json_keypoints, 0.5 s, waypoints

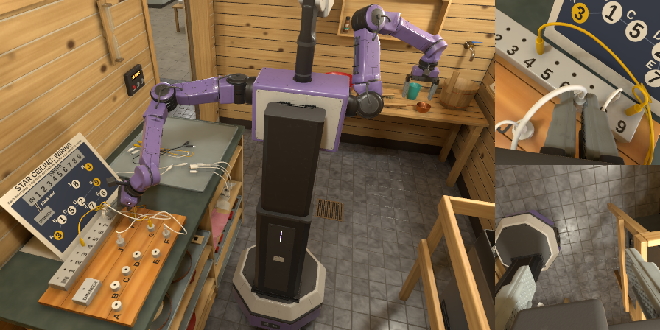R 348 -472 361, 0 0 -100, 0 -100 0, 94. L -418 589 139, -32 65 -69, 89 46 3, 11. Base. Camera -1125 -88 1023, 76 19 -62, 25 -97 1
{"right": {"points": [347.5, -472.1, 481.0, 347.6, -415.2, 361.0, 347.6, -529.2, 361.0]}, "left": {"points": [-380.2, 511.1, 221.5, -404.9, 596.3, 139.2, -432.0, 582.1, 138.4]}, "base": [0.0, 0.0, 0.000]}

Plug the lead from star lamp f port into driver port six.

{"right": {"points": [348.0, -472.3, 480.7, 348.1, -415.4, 360.7, 348.1, -529.4, 360.7]}, "left": {"points": [-380.5, 512.6, 212.8, -411.6, 595.2, 130.9, -429.4, 586.2, 131.0]}}
